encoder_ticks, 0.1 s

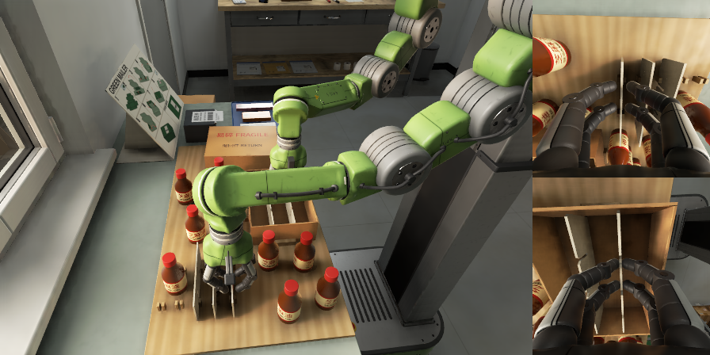R joints -31 -24 61 60 140 121 -9, 395 -5 853, -1 1 -100, -100 2 2, 1, tips 18 -9 147, 18 9 147, -18 9 147, -18 -9 147. L joints 8 9 37 49 140 118 -48, 557 267 853, 0 0 -100, 100 -1 0, 13, tips 18 14 146, 18 -15 147, -18 -14 146, -18 14 146. Torso joints 781. Base. Camera 538 655 1454, -10 -76 -64, -99 12 1
1696,1775,2744,2732,3636,3421,1941,1,18,-9,147,18,9,147,-18,9,147,-18,-9,147,2141,2153,2470,2609,3645,3387,1498,13,18,14,146,18,-15,147,-18,-14,146,-18,14,146,781,0,0,2048

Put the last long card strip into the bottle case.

1696,1775,2744,2732,3636,3421,1941,4,18,-11,146,18,10,146,-18,9,147,-18,-10,146,2141,2153,2470,2610,3645,3387,1498,13,18,14,146,18,-15,147,-18,-14,146,-18,14,146,781,0,0,2048
